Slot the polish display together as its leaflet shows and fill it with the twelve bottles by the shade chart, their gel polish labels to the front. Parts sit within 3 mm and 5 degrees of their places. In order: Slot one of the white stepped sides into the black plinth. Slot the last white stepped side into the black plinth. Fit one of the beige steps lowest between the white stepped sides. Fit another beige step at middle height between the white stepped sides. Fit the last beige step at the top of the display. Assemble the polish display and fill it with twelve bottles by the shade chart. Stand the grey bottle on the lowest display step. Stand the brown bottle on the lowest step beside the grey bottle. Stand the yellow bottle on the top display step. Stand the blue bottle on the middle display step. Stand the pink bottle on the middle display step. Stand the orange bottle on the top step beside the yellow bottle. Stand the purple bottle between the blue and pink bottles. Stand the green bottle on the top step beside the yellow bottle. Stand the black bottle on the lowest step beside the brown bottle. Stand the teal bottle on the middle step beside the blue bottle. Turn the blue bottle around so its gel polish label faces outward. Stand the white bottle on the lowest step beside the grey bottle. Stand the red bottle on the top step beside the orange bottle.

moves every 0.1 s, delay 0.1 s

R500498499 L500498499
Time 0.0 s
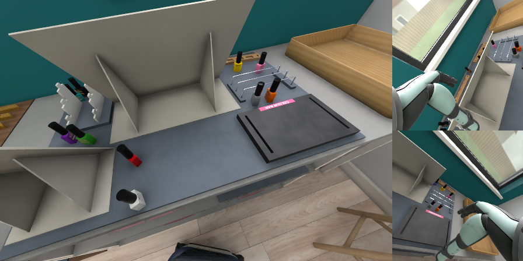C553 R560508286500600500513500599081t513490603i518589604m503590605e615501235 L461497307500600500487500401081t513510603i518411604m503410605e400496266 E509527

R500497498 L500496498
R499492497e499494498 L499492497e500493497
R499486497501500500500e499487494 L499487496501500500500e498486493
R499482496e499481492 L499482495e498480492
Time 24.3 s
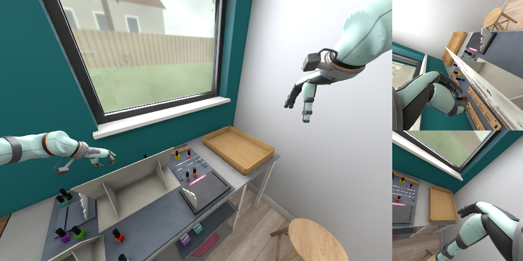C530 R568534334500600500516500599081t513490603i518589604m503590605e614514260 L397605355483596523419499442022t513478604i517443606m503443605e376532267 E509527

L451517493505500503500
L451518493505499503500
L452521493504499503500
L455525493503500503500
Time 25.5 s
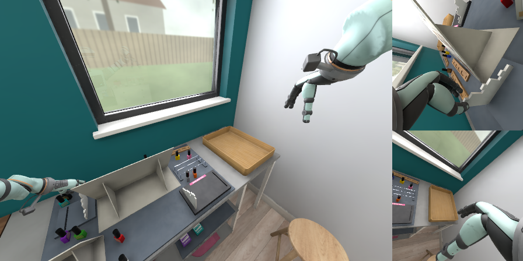C530 R568534334500600500516500599081t513490603i518589604m503590605e614514259 L354641349476591533419500441022t513478604i517443606m503443605e376555275 E509527

hold
L501498499
hold
hold
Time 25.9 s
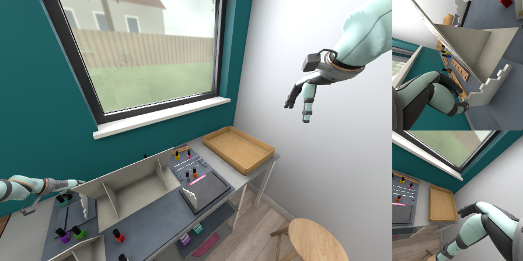C530 R568534334500600500516500599081t513490603i518589604m503590605e614514260 L354641349476591533419500441022t513478604i517443606m503443605e376555276 E509527

hold
L502497499
L503497499
hold
hold
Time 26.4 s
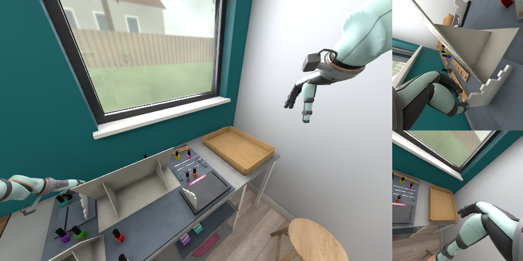C530 R568534334500600500516500599081t513490603i518589604m503590605e614514260 L354641349476591533419500441022t513478604i517443606m503443605e376555276 E509527

L501505498
L502513498
L502518499
L502521499
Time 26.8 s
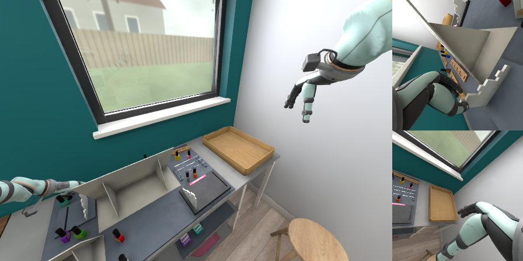C530 R568534334500600500516500599081t513490603i518589604m503590605e614514260 L354644349476591533419500441022t513478604i517443606m503443605e376557276 E509527

L501523499
L501522499500500500500
L501514498
L501504498
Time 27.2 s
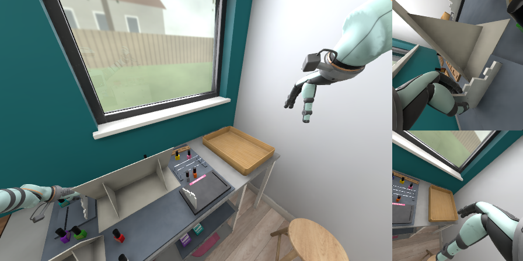C530 R568534334500600500516500599081t513490603i518589604m503590605e614514260 L355654349477592533419501441022t513478604i517443606m503443605e379567279 E509527

L501499499
hold
L501498499
hold
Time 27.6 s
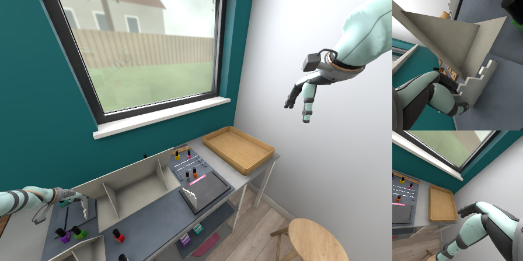C530 R568534334500600500516500599081t513490603i518589604m503590605e614514260 L355656349477591533419500441022t513478604i517443606m503443605e379569279 E509527

Lt501494500i500505500m500506500
Lt501489500i501509500m500511500
Li501509500
Lt500494500i500507500
Lt500497500
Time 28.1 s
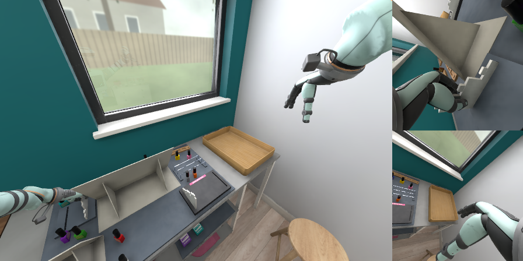C530 R568534334500600500516500599081t513490603i518589604m503590605e614514260 L355656349477591533419500441006t514470605i518451606m503452606e379569279 E509527

Lt500496499m500504499
Lt499494499i500504499m500505499
Lt499492498i500503498m500506498
Lt499491497i500502498m501506497
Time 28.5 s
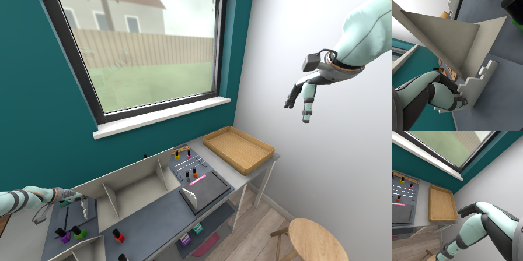C530 R568534334500600500516500599081t513490603i518589604m503590605e614514260 L355656349477591533419500441003t513469605i518453606m503454606e379568279 E509527

Lt499489496i500500498
Lt499488495i499502498m501505495
hold
hold
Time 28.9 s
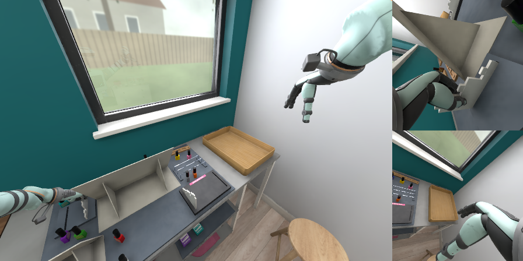C530 R568534334500600500516500599081t513490603i518589604m503590605e614514260 L355656349477591533419500441002t513467605i518453605m504453606e379569279 E509527

L501487499
L501475499
L501463499
L501454498
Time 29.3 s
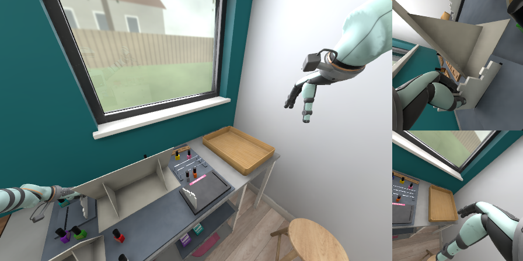C530 R568534334500600500516500599081t513490603i518589604m503590605e614514259 L355649349476591533419500441002t512467604i517452605m504453604e377560277 E509527

L501450498t498500500i501505500m499502501
L501449499t497500501i501509499m499503502
L500449499t497500501m499506501e498470489
L500448499t498497500i500509498m500506500
